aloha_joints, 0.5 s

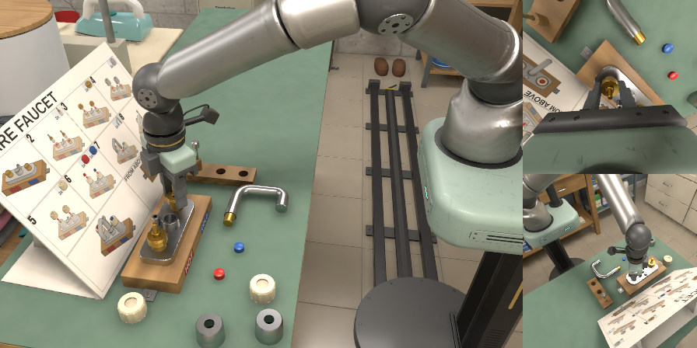R joints -47 55 -44 82 41 59 125, 606 218 75, 0 0 -100, -76 65 0, 32. Torso joints 512. Camera 334 832 644, 14 -77 -62, -99 -17 -1
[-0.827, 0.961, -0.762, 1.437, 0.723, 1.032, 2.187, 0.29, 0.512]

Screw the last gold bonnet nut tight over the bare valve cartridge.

[-0.874, 1.007, -0.861, 1.433, 0.815, 1.081, 2.723, 0.43, 0.512]
